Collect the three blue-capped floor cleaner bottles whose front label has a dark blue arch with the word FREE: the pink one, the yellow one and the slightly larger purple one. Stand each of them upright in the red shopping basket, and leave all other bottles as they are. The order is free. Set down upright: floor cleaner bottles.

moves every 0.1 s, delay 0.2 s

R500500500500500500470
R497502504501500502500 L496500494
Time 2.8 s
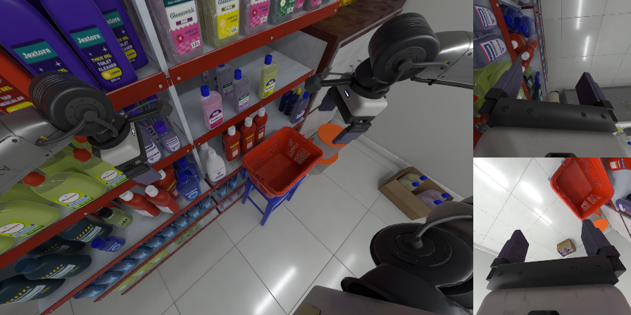C557 R560579323492599507492493599094e641539291 L449587301513599507543501410094e402552228

R492505511503500506500 L491500485
R486510518504499511500 L486500477
R482514523504499515500 L482500471
R480515526503499517500 L480500468
R480516527501499518500 L480500468
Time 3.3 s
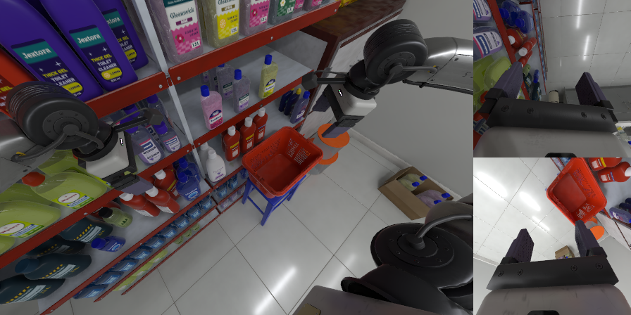C557 R556583329481598511492488599069e641542293 L444587294513599508543501410094e398553222

R482518527499500519500 L482500470
R485520526497500519500 L484500472
R488523526497501519500 L487500477
R491526528499503519500 L490500484
R494529529500504519500 L494500491
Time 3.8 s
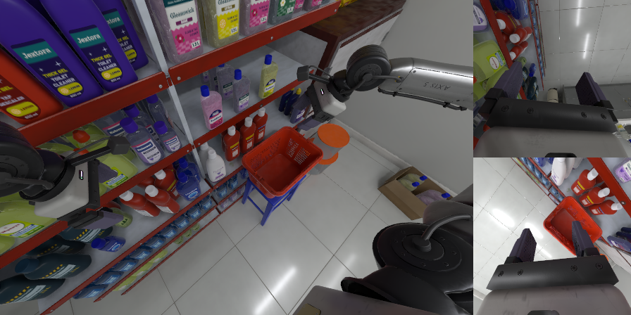C557 R547593343449585509496487599064e641550297 L434587277513599508543501410094e388554206

R495532530500505518500
R493534532500506518500
R490535534500507518500
R485535535500507517500
R479533536500508516500
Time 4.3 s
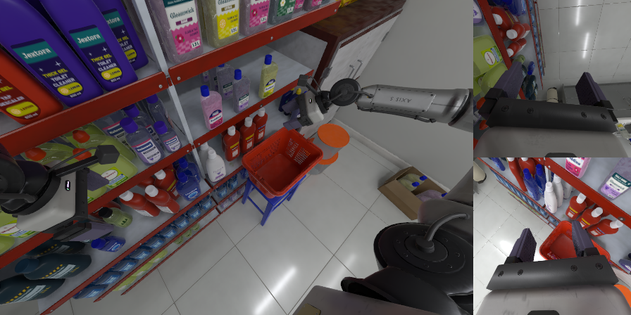C557 R543609360424563514509488599064e639559301 L432586274513599508543501410094e386555201

R473530536499510515500 L499500500
R467526535499512513500
R462519534500514511500
R459513532501516510500
R464502527500516508500
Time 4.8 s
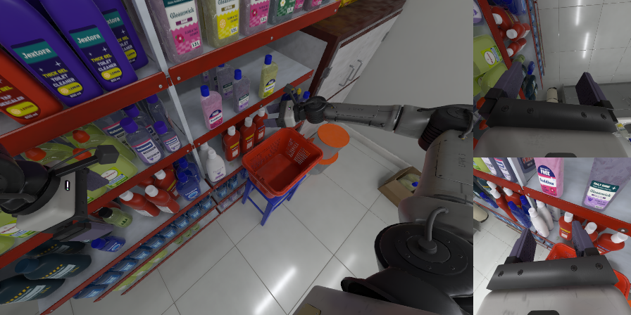C557 R529626379413541529529494595064e628576314 L432587274513599507543501410094e386555201

R472491519500515505500
R478481515500514503500
R484476510500512502500e486481512
R489473506499512501500e491481508
R492473503498511500500e495482505
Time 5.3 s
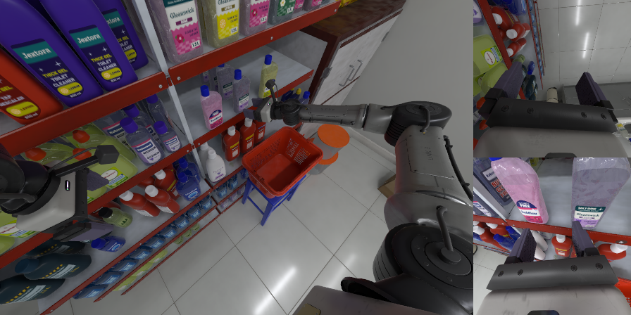C557 R513623391421531552555498584064e615582324 L432587274513599507543501410094e386555201

R492467504498512499500e494484505
R491462504498513499500e492483506 L500500500
R490462505498513499500
R490469507499510499500
R491480508499507499500
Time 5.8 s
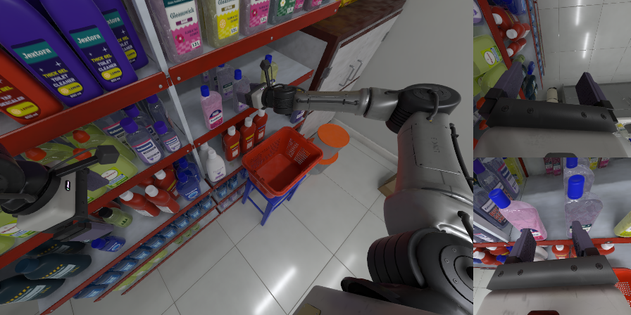C557 R508605393435533568572500569064e611572327 L432587274513599507543501410094e386555201

R493489508
R495496505
R498499502500501501500
hold
hold
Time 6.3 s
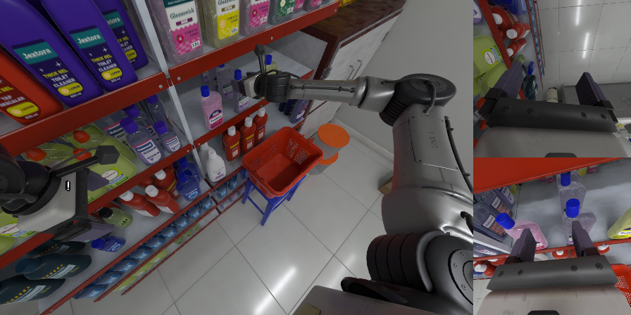C557 R505597397441535573578500563064e606568330 L432587274513599507543501410094e386555201

R500500500 B500499500
B500493500
B500481500
B500467500
B500455500
